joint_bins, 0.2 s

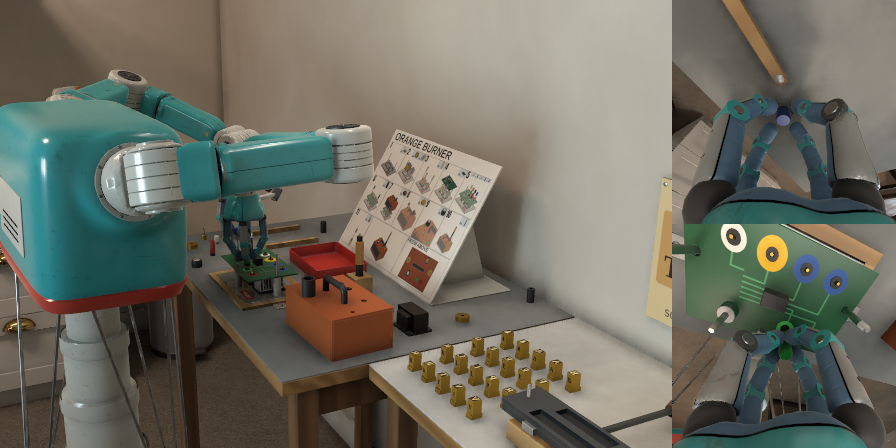R joints 91 29 -80 119 -93 84 48, 306 -28 84, 2 -1 -100, -50 -87 0, 5, tips 0 -8 122, 10 0 122, 0 10 123, -9 0 122. L joints 76 71 -87 107 -92 69 -29, 441 323 23, 0 0 -100, 16 -99 0, 24, tips 0 19 123, 18 0 124, 0 -19 124, -17 0 124. Torso joints 392. Base. Camera -359 -1467 638, 50 82 -30, 86 -52 0

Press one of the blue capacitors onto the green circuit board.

127 127 127 127 126 127 128 0 128 128 128 128 128 128 128 128 128 128 128 128 127 127 128 127 127 127 128 27 128 125 128 126 128 128 128 130 128 130 128 128 128 128 128 128
